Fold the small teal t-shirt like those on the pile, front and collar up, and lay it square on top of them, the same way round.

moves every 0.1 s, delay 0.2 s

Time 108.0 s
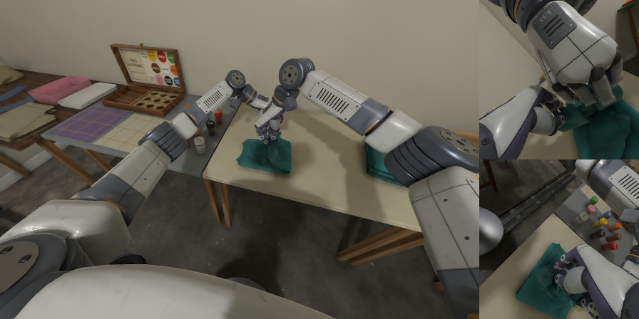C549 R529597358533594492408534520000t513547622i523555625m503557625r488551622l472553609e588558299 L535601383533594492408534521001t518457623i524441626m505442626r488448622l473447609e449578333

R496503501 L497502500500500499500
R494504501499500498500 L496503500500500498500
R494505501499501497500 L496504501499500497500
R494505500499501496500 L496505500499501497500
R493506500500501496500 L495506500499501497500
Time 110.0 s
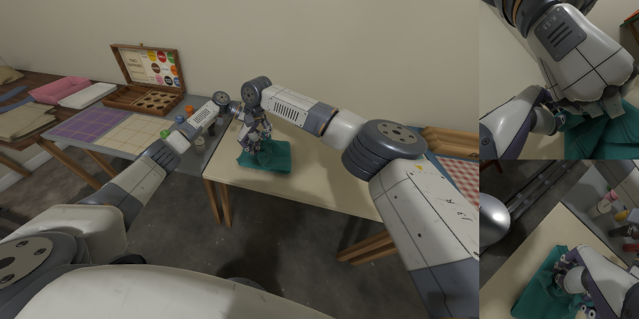C549 R518611359555582486420557520000t513547622i523555625m503557626r488551622l472553609e567558305 L527612383551585487417553520000t518457622i524440626m505442626r488448622l473447609e442590329

R496507500499500497500 L498506499500500498500
R497506500 L498505499500500498500
R498505500500500498500 L498504500
L499502500499500499500
hold
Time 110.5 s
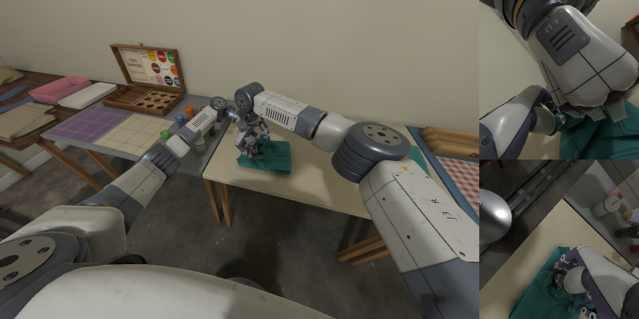C549 R516615359559580485423561519000t513547621i523555625m503557626r488551622l472553609e563560305 L526615383555583487420556520000t518457622i524440626m505442626r488448622l473447609e442593327

R500500500
hold
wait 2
Rt505522489i497485493m501490496 L500500500501500501500t501476488i496519493m500510496
R499500500500500501500t504509496i497493497m501495498r500504500l500504500 Lt499489495i497511496m500506497r500496500l500496500
Rt502493501i498501499m501500499r500507500l500506500 L500500500501500502500t498504501i498504499m500500499r500493500l500494500
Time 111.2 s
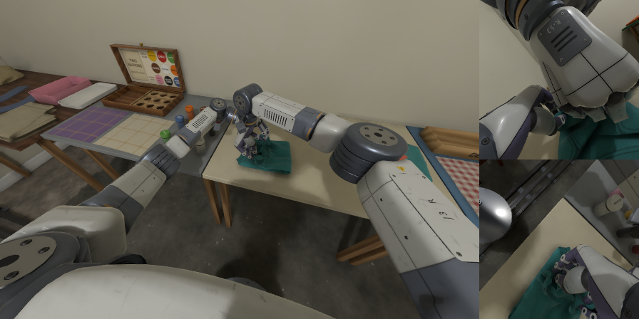C549 R516616359560579485424562519000t513547622i523555625m503557626r488551622l472553609e562560305 L526616383555582486420557519000t518456622i523440626m505442626r488448622l473447609e442593327

R499500500500500501500t502486503i498506500m501503500r500508500l500508500 L500500501500500502500t498511502i500498499m500496499r500490500l500492500
R499500500500500501500t502484503i499506500m500505500r500508500l500507500 L500499501500500502500t498512502i500497499m500495500l500493500
R498500501t501487502i499507500m500506500r500507500l500507500 L500499500500500502500t499511501i500495499m499495500r500495500l500493500
R498499501500500501500t500494500r500505500l500506500 L500499500501500502500t500506500i500496500m500496500r500496500l500495500
Rt500496500i500505500m500505500r500505500l500506500 L499500500501500502500t500504500i500495501m500495500r500495500l500494500
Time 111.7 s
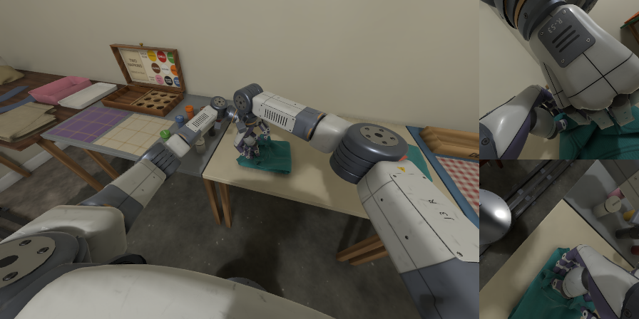C549 R515616359558580485422560519014t515533624i521561625m504561626r488561621l472562609e562560305 L526616383553584487419554520014t515468624i521439625m504438625r488438622l473437609e442593328

R499499500r500504500 L499500500500500502500
R498500500500500501500t500496500i501505500m500505500r500505500l500505500 L499499500500500502500t500504500i500495500m500496500r500495500l500495500
R498499501i500503500 L500499501501500502500m500497500
R498499501501500501500t500496500i500503500m500503500r500503500l500504500 L499499501501500503500t501504500i500496500m500496500r500496500l500496500
R498499501501500502500r500502500 L500499501501500504500r500497500l500497500
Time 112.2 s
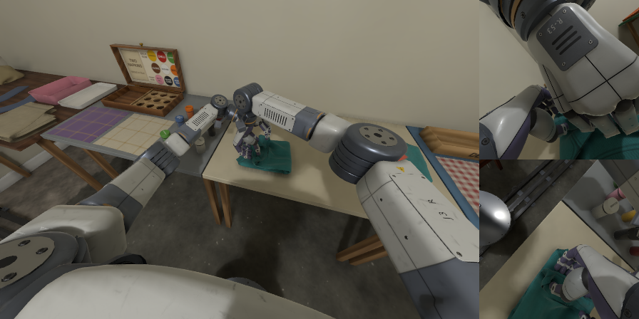C549 R514615359557581485422559519027t515526624i521568625m504568625r488569621l472570609e562560305 L525615383550586488417551521027t514474624i521432625m504432625r488431622l473429609e441592328

R498499500501500504500t500497500i500502500m500502500r500503500l500502500 L499498500501500504500t500504500i500496500m500496500r500496500l500496500
R498498501501500504500m500502500r500502500 L499498500501500505500
R497497501501500504500t500497500i500503500m500503500r500502500l500502500 L498499501501500505500t500505500i500496500m500496500r500496500l500496500
R496496501501500504500t500498500m500502500 L499498501501500505500t500503500
R496496501501500504500t500497500i500503500m500502500r500502500l501503500 L498498501501500505500t500504500i500496500m500496500r500496500l500496500
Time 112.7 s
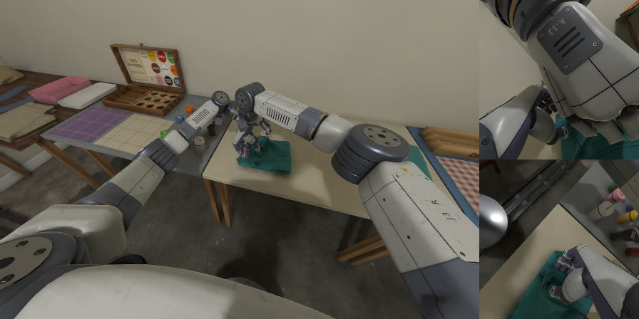C549 R513615359553584487419555520034t515522624i521571625m504572625r488572622l472574609e563560305 L524615383543590489413545521038t515479624i521427625m504426625r488426622l472424609e441590329

R497496501501500504500t500498500r500502500 L498498501501500506500
R497496501501500504500t500498500i500502500m500502500r500503500l500503500 L498498500502500506500t500504500i500496500m500496500r500496500l500496500
R498496501501500504500m500502500 L499498500502500505500
R498495500501500504500t500498500i500502500m500503500r500502500l500502500 L499497500501500505500t500504500i500496500m500496500r500496500l500496500
R499495500501500504500 L500497501501500505500e500490504
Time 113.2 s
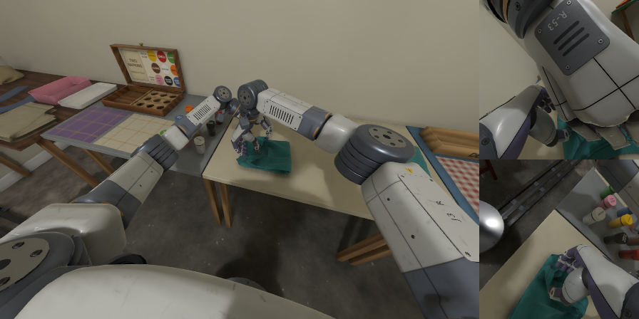C549 R511613360547587488415549521041t515519624i521575625m504575625r487576622l473578609e565561305 L523614384535593492409536522049t515485624i521421626m504421625r487421622l472418609e441587330

R499495500501500505500t500497500i500502500m500502500r500502500l500502500 L501497500501500506500t500504500i500497500m500497500r500497500l500497500
R501495500501500506500e511497499 L501497500502500507500i500498500
R502495499502501506500t501497500i500503500m500502500r500503500l500503500e515496498 L501497499502500508500t500504500i500497500m500497500r500497500l500498500
R502494499502501507500i500502500r500502500l500502500e517496497 L503495499502500508500l500498500
R502495498502501507500t500498500i500503500m500503500r500503500l500502500e516501497 L504495499502500509500t500503500i500497500m500497500r500497500l501499500
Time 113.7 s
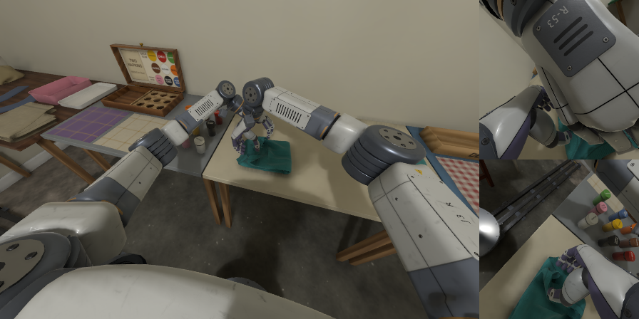C549 R510611360540591490411541522047t514516624i521578625m504578625r487578622l472580609e569561304 L523613384525597494406525523058t515490624i521417626m504417625r487416622l472414609e441583332

R503494499502501507500m500502500 L505494499502500509500
R504493498501501507500t500497500i500502500m500502500r500502500l500502500 L505494499502500509500t501503500i500497500m500497500r500497500l500497499
R505493498501501507500t500498500 L505494498502500508500
R505492497502501507500t500497500i500502500m500502500r500502500l500503500 L506493498502500508500t500503500i500497500m500497500r500497500l500496499
R505492497502501507500l500502500 L507492498502500508500
